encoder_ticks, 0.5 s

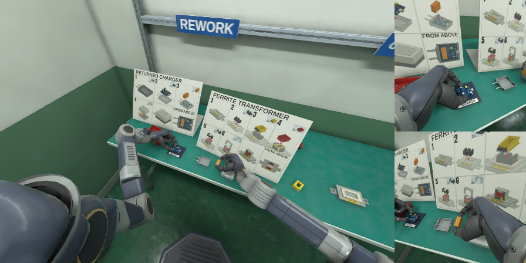R joints 61 43 -117 106 -4 -36 114, 457 2 55, 17 75 -64, 98 -22 0, 15, tips 16 27 124, 16 67 125, 7 45 63, -10 43 56, -22 42 51. L joints 20 23 15 76 46 -91 -26, 508 245 34, -11 -64 -76, -99 17 0, 11, tips 15 -28 124, 15 -64 125, 7 -44 67, -10 -40 60, -21 -40 54. Torso joints 582. Base. Head 14 48. Camera 110 19 642, 65 16 -75, 24 -97 0
2739,2541,717,3257,2001,1639,3343,15,16,27,124,16,67,125,7,45,63,-10,43,56,-22,42,51,2273,2313,2217,2912,2575,1014,1757,11,15,-28,124,15,-64,125,7,-44,67,-10,-40,60,-21,-40,54,582,0,0,2048,2207,2595

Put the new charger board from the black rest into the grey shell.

2739,2541,716,3257,2000,1639,3343,0,16,37,122,16,58,123,7,45,63,-10,43,56,-22,42,51,2221,2258,2210,3006,2602,1034,1822,0,15,-33,123,15,-59,124,7,-44,68,-10,-41,60,-21,-39,54,582,0,0,2048,2205,2595
